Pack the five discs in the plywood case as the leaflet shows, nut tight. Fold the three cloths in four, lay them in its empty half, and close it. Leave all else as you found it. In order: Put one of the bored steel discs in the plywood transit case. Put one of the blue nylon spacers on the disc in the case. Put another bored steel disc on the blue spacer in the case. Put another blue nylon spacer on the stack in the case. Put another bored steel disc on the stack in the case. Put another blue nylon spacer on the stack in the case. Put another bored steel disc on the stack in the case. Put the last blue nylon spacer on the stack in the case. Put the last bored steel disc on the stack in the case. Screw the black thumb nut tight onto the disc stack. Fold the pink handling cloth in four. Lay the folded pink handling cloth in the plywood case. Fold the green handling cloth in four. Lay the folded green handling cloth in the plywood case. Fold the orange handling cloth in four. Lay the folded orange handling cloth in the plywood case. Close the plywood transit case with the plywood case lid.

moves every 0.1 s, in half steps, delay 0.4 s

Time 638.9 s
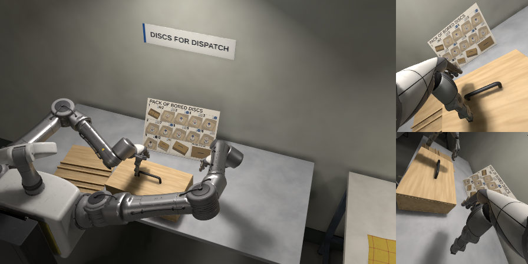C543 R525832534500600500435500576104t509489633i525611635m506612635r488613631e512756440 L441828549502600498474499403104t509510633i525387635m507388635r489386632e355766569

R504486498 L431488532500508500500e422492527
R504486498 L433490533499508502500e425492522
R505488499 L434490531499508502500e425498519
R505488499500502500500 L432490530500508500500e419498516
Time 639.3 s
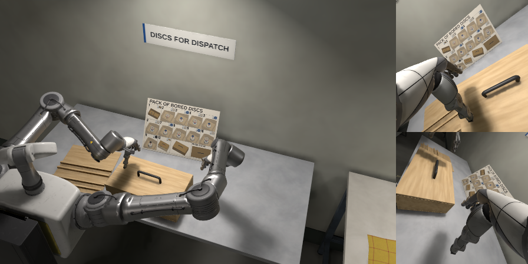C543 R527830534500600500437500577104t509489633i525611635m506612635r488613631e512756439 L427823555501600500468500405104t509510633i525387635m507388635r489386632e341763574

R503488499 L431490532500508500500
R504486498500502500500 L431490532499508502500e418510511
R504486498500502500500 L432488530499506502500e416518510
R505486499 L434488531500506500500e415512504
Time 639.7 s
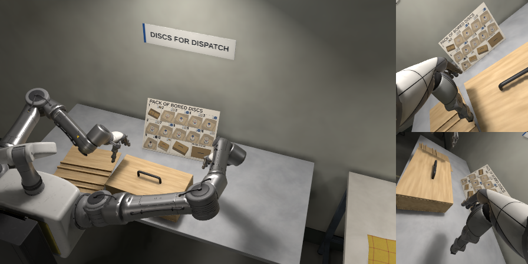C543 R529828534500600500437500578104t509489633i525611635m506612635r488613631e512756439 L414822562501600500462500407104t509510633i525387635m507388635r489386632e323761578

R505488499500502500500 L434490531500508500500e414502497
R504488498 L433490533500508500500e413498491
R504488498501502498500 L431490532500508500500e411498486
R504486498 L432490530500508500500
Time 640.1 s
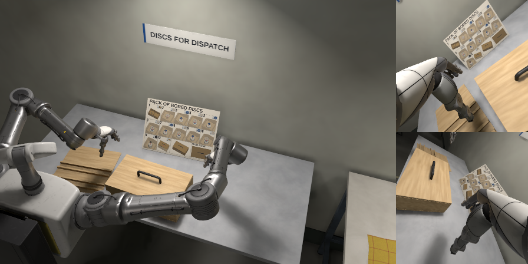C543 R530826534500600500438500579104t509489633i525611635m506612635r488613631e512755439 L399819569501600500457500410104t509510633i525387635m507388635r489386632e305763580

R504488498498502499500 L436490528500506500500
R503490499 L447490525500506500500
R503492499500502500500 L460494518
L474496513499502502500
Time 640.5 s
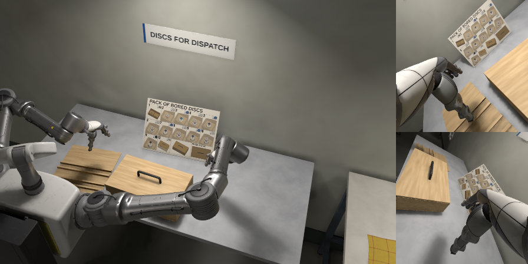C543 R531823534500600501439500580104t509489633i525611635m506612635r488613631e512755439 L385818575501600500452500412104t509510633i525387635m507388635r489386632e285763577

hold
hold
hold
hold
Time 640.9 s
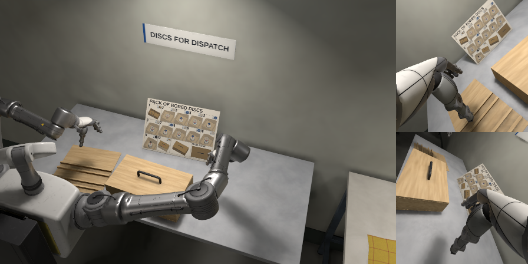C543 R532822534500600500440500580104t509489633i525611635m506612635r488613631e512755439 L377816580500600500449500414104t509510633i525387635m507388635r489386632e274763573

hold
hold
R497496498 L497500498
hold
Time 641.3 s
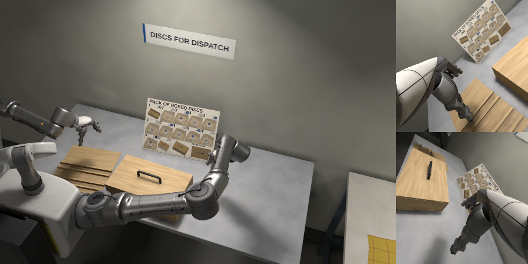C543 R533822534500600500440500580104t509489633i525611635m506612635r488613631e512755439 L377816580500600499449499414104t509510633i525387635m507388635r489386632e274762573

hold
hold
hold
hold
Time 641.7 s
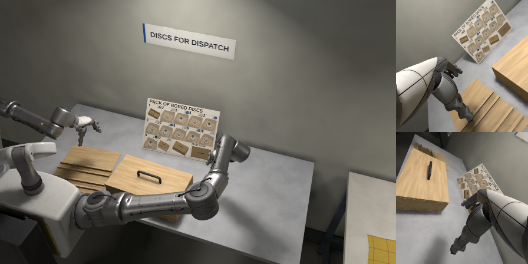C543 R532822534500600500440500580104t509489633i525611635m506612635r488613631e512755439 L377817580500600499449499414104t509510633i525387635m507388635r489386632e274763573

hold
